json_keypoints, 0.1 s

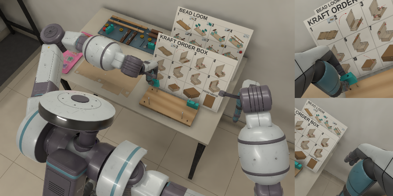R 546 -478 1127, 0 1 -100, 100 0 0, 119, tips 21 -14 152, 30 130 154, 6 130 155. L 627 -34 912, -3 -13 -99, -100 -8 4, 0, tips 22 -43 153, 24 -74 154, 9 -54 89. Base. Camera -93 -442 2068, 45 28 -85, 47 -88 -5
{"right": {"points": [545.7, -479.2, 1246.8, 476.1, -478.4, 1126.9, 615.1, -478.4, 1126.7], "thumb": [21.3, -13.6, 151.9], "index": [29.9, 129.6, 153.6], "middle": [5.7, 130.3, 154.5]}, "left": {"points": [630.0, -18.8, 1031.3, 616.7, -34.8, 912.7, 636.8, -33.1, 911.9], "thumb": [21.5, -43.3, 152.6], "index": [23.9, -73.8, 154.4], "middle": [8.5, -53.9, 89.4]}, "base": [0.0, 0.0, 0.000]}

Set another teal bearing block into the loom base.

{"right": {"points": [545.7, -479.2, 1246.7, 476.0, -478.4, 1126.8, 615.0, -478.4, 1126.7], "thumb": [21.2, -13.5, 151.9], "index": [30.0, 129.5, 153.6]}, "left": {"points": [628.3, -21.7, 1032.6, 616.0, -35.5, 913.6, 635.9, -33.8, 913.0], "thumb": [23.6, -60.2, 147.1], "index": [26.8, -57.3, 148.7], "middle": [8.5, -53.9, 85.5]}, "base": [-0.1, -0.1, 0.000]}
